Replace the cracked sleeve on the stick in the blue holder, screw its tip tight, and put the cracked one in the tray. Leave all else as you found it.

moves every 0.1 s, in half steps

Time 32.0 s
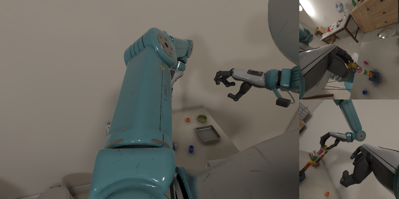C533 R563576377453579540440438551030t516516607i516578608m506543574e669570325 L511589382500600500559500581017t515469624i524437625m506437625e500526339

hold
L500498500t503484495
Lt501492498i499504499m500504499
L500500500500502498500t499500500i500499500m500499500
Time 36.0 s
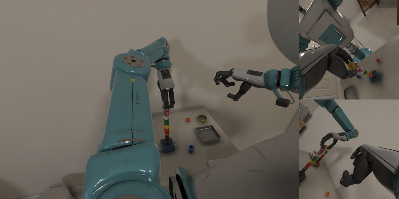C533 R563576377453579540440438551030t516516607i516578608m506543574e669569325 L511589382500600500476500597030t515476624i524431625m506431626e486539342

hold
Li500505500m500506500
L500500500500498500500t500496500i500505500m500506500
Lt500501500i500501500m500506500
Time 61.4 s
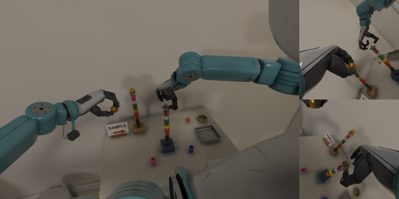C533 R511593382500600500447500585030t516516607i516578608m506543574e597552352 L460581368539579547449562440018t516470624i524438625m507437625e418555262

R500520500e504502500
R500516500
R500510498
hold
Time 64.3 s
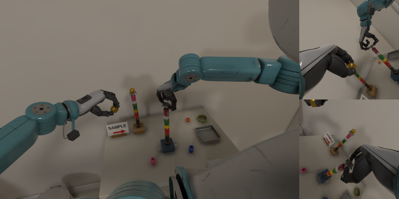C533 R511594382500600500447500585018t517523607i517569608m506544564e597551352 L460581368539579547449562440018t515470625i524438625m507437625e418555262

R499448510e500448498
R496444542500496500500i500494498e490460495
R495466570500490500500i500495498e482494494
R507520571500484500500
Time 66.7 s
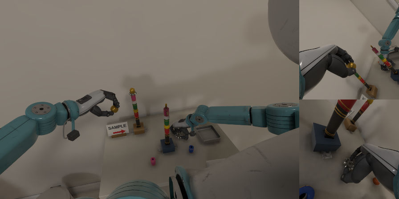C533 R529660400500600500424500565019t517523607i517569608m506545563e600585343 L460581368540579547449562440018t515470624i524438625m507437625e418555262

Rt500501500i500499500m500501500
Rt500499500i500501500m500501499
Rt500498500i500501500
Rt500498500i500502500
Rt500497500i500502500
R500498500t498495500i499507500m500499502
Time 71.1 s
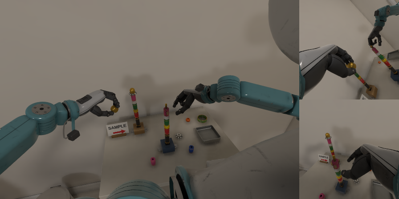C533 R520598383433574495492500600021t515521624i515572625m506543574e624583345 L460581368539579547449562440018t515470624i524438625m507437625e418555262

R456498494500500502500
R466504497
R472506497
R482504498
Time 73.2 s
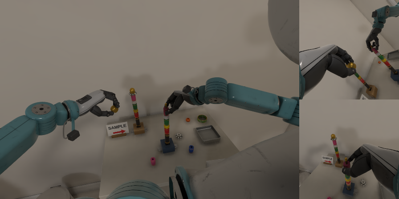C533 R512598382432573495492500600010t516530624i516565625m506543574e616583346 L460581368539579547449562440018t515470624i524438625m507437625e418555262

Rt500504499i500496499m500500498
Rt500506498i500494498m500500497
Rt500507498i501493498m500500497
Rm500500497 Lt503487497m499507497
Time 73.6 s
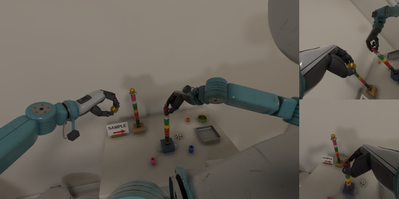C533 R512598382432573495492500600008t515531624i516564625m507543571e616583346 L460581368539579547449562440018t515470624i524438625m507437625e418555262

Rm500500497
Rm500500497
Rm500500497
hold
R500498500t501509498i501491498m500500497 Lt500487496m500505498
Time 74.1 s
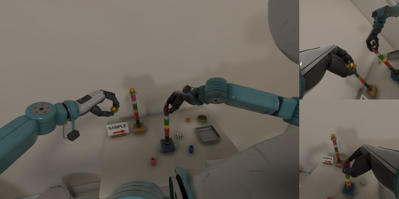C533 R512598382432573495492500600008t515531624i516564625m507543567e616583346 L460581368539579547449562440018t517470625i524438625m506437625e418555262

R500492500m500500497
R500484500t501510498m500500497
R500476500m500501498e499482508
R500478500
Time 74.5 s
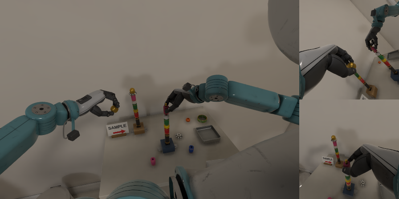C533 R511595382432573495492500600008t515531624i516564625m507544564e615581346 L460581368540579547449562440018t516470624i524438625m506437625e418555262

R500488500
hold
hold
hold
hold
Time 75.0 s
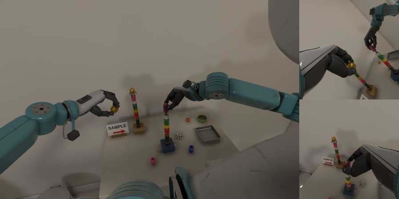C533 R511594382432573495492500600008t515531624i516564625m507544563e615580347 L460581368539579547449562440018t516470624i524438625m506437625e418555262

R500474500
R500448500
R502432500 Lt500488496
R510432499
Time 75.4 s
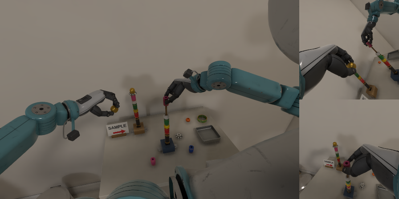C533 R512583382432573495492500600008t515531624i516564625m507544563e614576349 L460581368540579547449562440018t516470624i524438625m506437625e418555262

R538444498e531468509
R567472494
R564526482500498500500
R539576468500496500500
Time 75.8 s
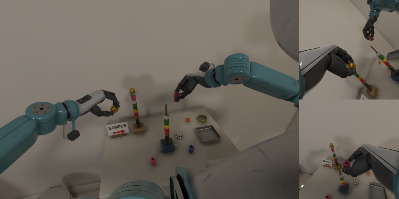C533 R523582379432573494491500600008t515531624i516564625m507544563e624574348 L460581368539579547449562440018t515470624i524438625m506437625e418555262

R518602459
R510608461500498500500e527562466
R506610460e521558464
R502608460498496500500
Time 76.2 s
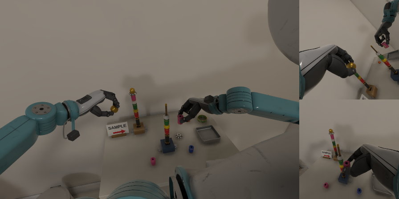C533 R525605371432573493490500599008t515531624i516564625m507544563e630588341 L460581368540579547449562440018t515470624i524438625m506437625e418555262

R502608460
R502608460
R502608460e510552453
R502608462500498500500e508546455
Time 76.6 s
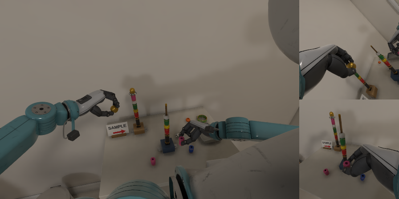C533 R525628362433573492488500599008t515531624i516564625m507544563e633600331 L460581368540579547449562440018t515470624i524438625m506437625e418555262

R503610470e504544454
R502606478e498540456
R501584488e495530465
R501560494e494520477
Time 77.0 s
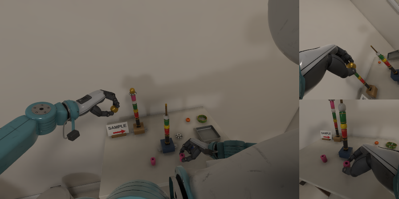C533 R526648358433573491487500599008t515531624i516564625m507544563e633608322 L460581368539579547449562440018t515470624i524438625m506437625e418555262

R500538500
R500526500
R500512500
R500504500 Lt499488497
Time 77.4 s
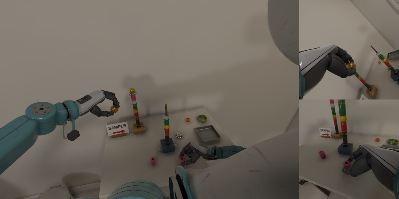C533 R526652358433573491487500599008t515531624i516564625m507544563e632610320 L460581368539579547449562440018t515470624i524438625m506437625e418555262

hold
hold
Rt500505499i500495499
Rt501500500i500499500
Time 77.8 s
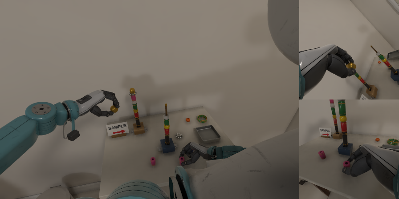C533 R526653358433573491487500599008t515531624i515564625m507544563e632610320 L460581368540579547449562440018t514470624i524438625m506437625e418555262

Rt500499500i500501500 Lt502487497
Rt500498500i500502500
Rt500498500
R500498500t500497500i500503500
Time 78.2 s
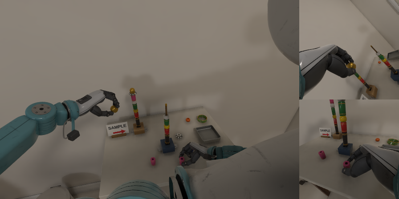C533 R526652358433573491487500599012t516528625i515566626m507544563e632610320 L460581368539579547449562440018t514470624i524438625m506437625e418555262

R500480500t500491500i500508500m500499504
R496460500t500491500m500499507
R472448493500498500500m500499507
R443444485500496500500m500500506e455492526
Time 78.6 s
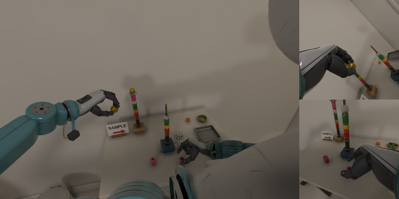C533 R522644357433573491487500599024t515520625i515574626m507543570e631609322 L460581368539579547449562440018t514470624i524438625m506437625e418555262

R415454480500494500500e427494525
R405468487500494498500m500500503e412494522
R416478514502494498500e419486525
R438490540e437478528
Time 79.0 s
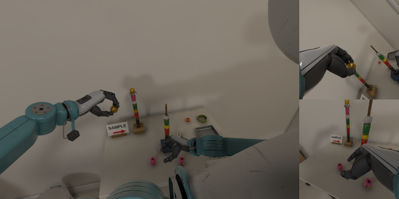C533 R504638358434574488482500598024t515519625i515574626m507543574e614607328 L460581368539579547449562440018t514470624i524438625m506437625e418555262

R460514538500498500500e459486514
R478532520
R491528505
hold
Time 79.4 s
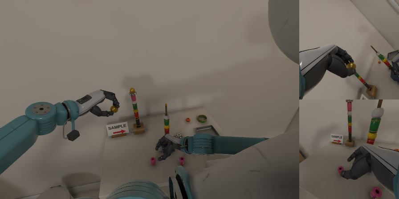C533 R500642362434574488482500598024t515519625i515574626m507543574e608605329 L460581368539579547449562440018t514470624i524438625m506437625e418555262

hold
hold
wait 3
R486514499t500503500i500497500
R474530498t500507499i500493499m500501498
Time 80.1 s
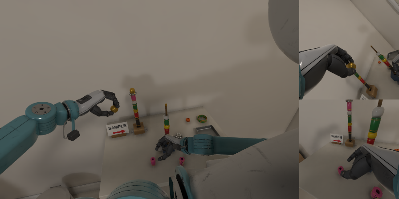C533 R499643362434574488482500598024t515520625i515574626m507543574e607606328 L460581368539579547449562440018t514470624i524438625m506437625e418555262

R472536495t500503500i500498500m500501500 Lt503487496
R478532498t500499500i500501500
R484528497
R488524497t500498500
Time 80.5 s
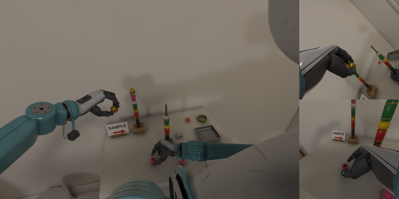C533 R494650361434574488482500598021t515522624i515572625m507544574e601608325 L460581368539579547449562440018t516470624i524438625m506437625e418555262

R494516499
R498506500
hold
hold
Lt501488497
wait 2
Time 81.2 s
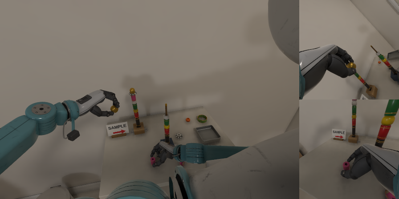C533 R493652361434574488482500598022t515521624i515572625m507544574e599608324 L460581368539579547449562440018t516470624i524438625m506437625e418555262

Rt500505500i500495500
hold
Rt500505500i500495500
Rt500504500i500495500
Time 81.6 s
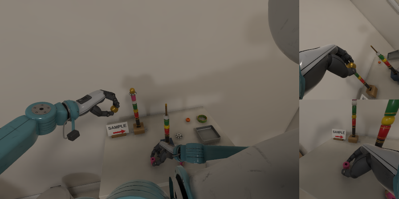C533 R493652361434574488482500598015t515526624i515568625m507544574e599608324 L460581368539579547449562440018t516470624i524438625m506437625e418555262

Rt500504500i500495500
Rt500504500i500495500
Rt499501500i500494500
Rt500503499i500496499
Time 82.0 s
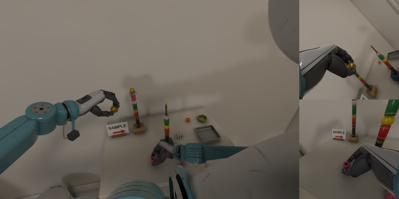C533 R493652361434574488482500598011t515528625i515564626m507544574e599608324 L460581368539579547449562440018t516470624i524438625m506437625e418555262

Rt500507498i501493497m500500497
Rt501508498
Rt501509498i501493498m500500497
Rm500500497
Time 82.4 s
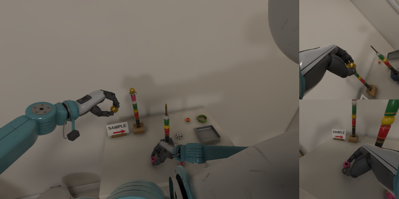C533 R493652361434574488482500598010t515529624i515563625m507544571e599608324 L460581368539579547449562440018t516470624i524438625m506437625e418555262

Rm500500497
Ri501492498m500500497
hold
R500498500t501510497i502490497m500500497
R500494500t501511497i502489497 Lt500488497
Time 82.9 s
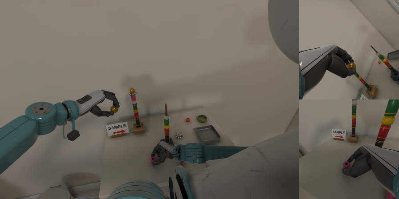C533 R493652361434574488482500598009t515529624i515563625m507544567e599608324 L460581368539579547449562440018t516470624i524438625m506437625e418555262

R500488502m500500497
R500480500m500500497
R500482500e505492513
R500490500
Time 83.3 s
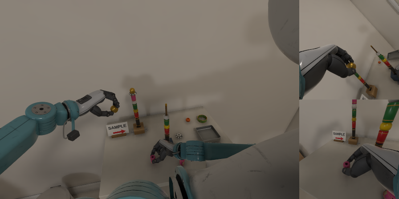C533 R493649361434574488482500598009t515530624i516563625m507544563e600607326 L460581368539579547449562440018t515470624i524438625m506437625e418555262

hold
hold
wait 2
R500472500
R498442502
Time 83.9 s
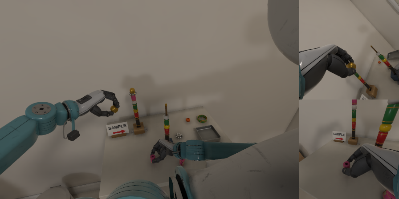C533 R493646361434574488482500598009t515530624i516563625m507544563e601607327 L460581368540579547449562440018t515470624i524438625m506437625e418555262

R489416505
R481404506500502500500e487462535
R475396508e479438550
R475396510500504500500e478416562
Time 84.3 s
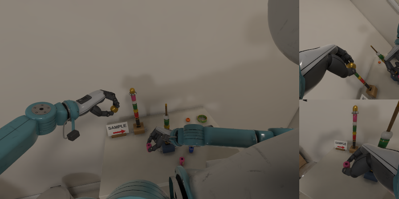C533 R490630362433574489483500599009t515530624i516563625m507544563e598598334 L460581368540579547449562440018t515470624i524438625m506437625e418555262

R481394514500504500500e480400564
R490396517500504500500e488392559
R504396522500504500500e501384554
R517400528500504500500e512394543
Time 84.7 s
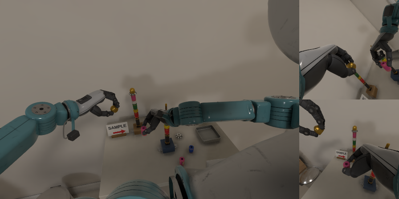C533 R487605366433573491486499599009t515530624i516563625m507544563e596576347 L460581368540579547449562440018t515470624i524438625m506437625e418555262

R535408535498504500500e527422531
R547414538498504500500e540444520
R562426544500504500500e555456517
R570436545500504500500
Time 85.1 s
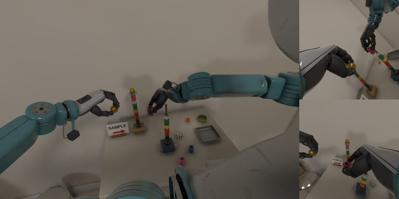C533 R497586374433574493490500599009t515530624i516563625m507544563e605562352 L460581368540579547449562440018t515470624i524438625m506437625e418555262

R574450543500504500500
R569464539
R548492525
R523514512
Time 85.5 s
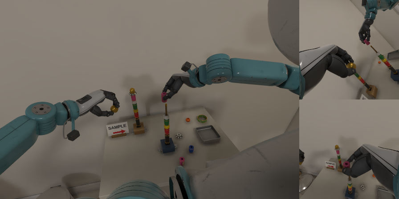C533 R511579382432573495492500600009t515530624i516563625m507544563e617559353 L460581368540579547449562440018t515470624i524438625m506437625e418555262

R506518505
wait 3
R500500500
hold
hold
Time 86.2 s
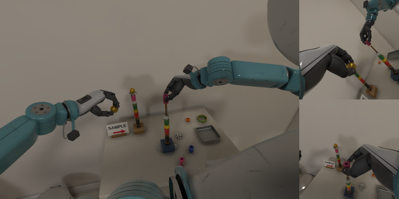C533 R511581382432574494491500600009t515530624i516563625m507544563e618561353 L460581368539579547449562440018t515470624i524438625m506437625e418555262

R500502498502502500500
R500506498504502500500
R500510498504500500500
R502510500
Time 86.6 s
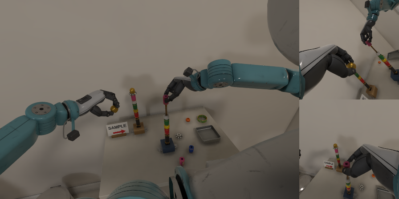C533 R512583382432574497492497600009t515530624i516563625m507544563e618562352 L460581368540579547449562440018t515470624i524438625m506437625e418555262

R502512500
R500510500t502510498m500501499
R500508500
hold
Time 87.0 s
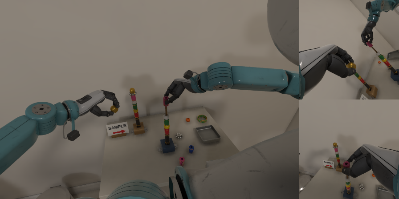C533 R512585382432574497492497600010t516529624i516562625m507545562e618563352 L460581368539579547449562440018t515470624i524438625m506437625e418555262

hold
hold
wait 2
R500520500e502504498
R498540500e502518496
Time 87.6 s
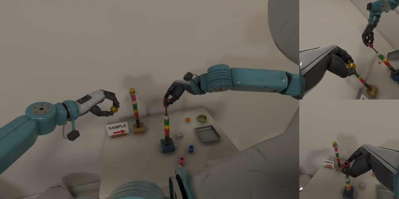C533 R512587382432574496492497600010t516529624i516562625m507545562e619563352 L460581368540579547449562440018t515470624i524438625m506437625e418555262

R500552500e503528494
R500552498e503530492
R500540500e503524494
R500526500e500516496 Lt502487497m500505499
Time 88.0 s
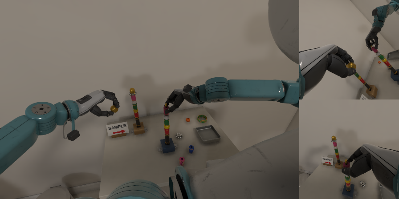C533 R512596382432573497492497600010t516529624i516562625m507545562e619569351 L460581368539579547449562440018t515470624i524438625m506437625e418555262

R500514500
hold
hold
hold
Rt501509498i501492498
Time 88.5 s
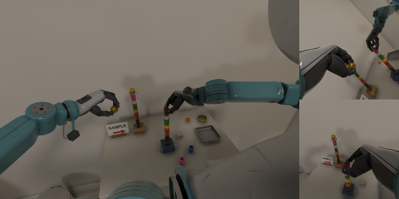C533 R512598382432573497492497600010t516529624i516562625m507545562e619570350 L460581368540579547449562440018t515470625i524438625m506437626e418555262

Rt500499501i499505502m499500502
Rt499483502i498524502
Rt499467501i499529501m500497507
Rt499462498i500527499m500498510
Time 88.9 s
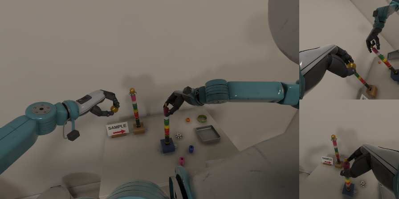C533 R512598382432574497492497600035t516514627i514583628m506544565e619570350 L460581368539579547449562440018t515470625i524438625m506437626e418555262

Ri502522496m500499508
Rm500501505
hold
Ri500503499
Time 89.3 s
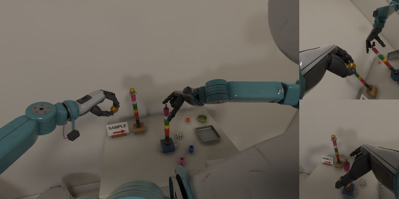C533 R512598382432574497492497600070t515489623i516604624m506544574e619570350 L460581368539579547449562440018t515470625i524438625m506437626e418555262

Rt500502500i499499500
R512498501t500510501i499494501
R530494501t500515501i500489501
R548496504500498500500t500514497i500486498
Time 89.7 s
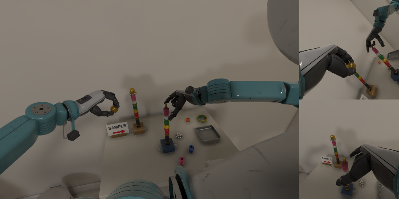C533 R514597382432574497492497600058t515498624i515598625m506544574e622570350 L460581368540579547449562440018t515470625i524438625m506437626e418555262

R559504510502496496500t500512491i500487493
R549520515505490490500t500513483i500487485e545486494
R529536517508480483500t501509492i500493494
R512546521510476477500t499503500i500496498m500500498
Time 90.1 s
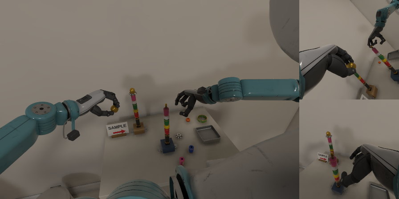C533 R524601384438578494484495599033t516514611i515580614m506544574e630567349 L460581368539579547449562440018t515470625i524438625m506437626e418555262

R504552522510474477500t500501496i501499495m499500500
R502554522510474477500t499500497i500500498
R504554520512474477500t500503497i500498500m500500499
R502554520512476477500t500499500i500501500m500500501
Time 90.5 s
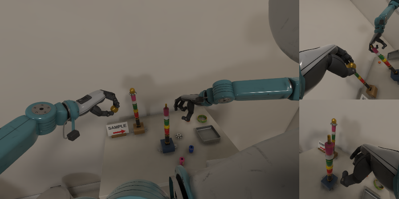C533 R526613389454588490464491593031t515516610i515580613m506544574e627565350 L460581368539579547449562440018t515470625i524438625m506437626e418555262

R502554520512476477500t500500501i500498498m501500500e469486509
R502556520512474475500t500499497i500501496m500500501
R502554522512474475500t500499500i500501500
R502554520510476477500t500502499i500498500m500500498
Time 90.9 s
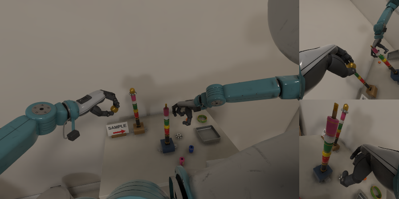C533 R527625393472596491446492584031t516515609i516579610m506544574e620563352 L460581368539579547449561440018t515470625i524438625m506437626e418555262

R502554520510476477500t500500499i500499500m500500501
R502556520512474477500t500503498i500497498m500500499
R500556518512474477500t500504499i500496498m500500497
R501560516512476479500t500499500i500502500m500500501
